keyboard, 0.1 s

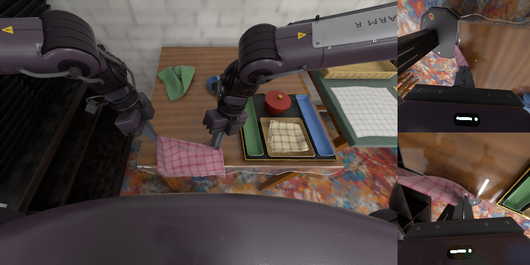R 56 440 217, -18 95 -26, 89 27 38, 2. L -138 417 227, 26 95 -19, 3 19 98, 2. Base. Head 0 60. Camera 1249, 0 87 50, 100 0 0

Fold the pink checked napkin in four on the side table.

R> d1 f4 w10 i1 L> f5 w11 q1 z2
